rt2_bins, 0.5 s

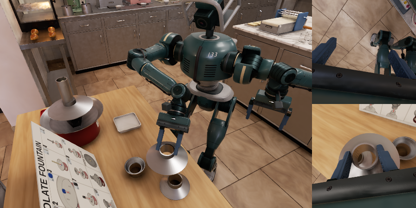R 607 110 142, 74 18 -65, 23 -97 0, 53. L 279 359 151, 0 0 -100, 0 -100 0, 110. Base. Camera 1003 349 668, -66 -47 -58, -56 83 -2

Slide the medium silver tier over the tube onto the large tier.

0 130 103 140 128 128 120 141 128 128 128 128 128 128 0 128 128 128
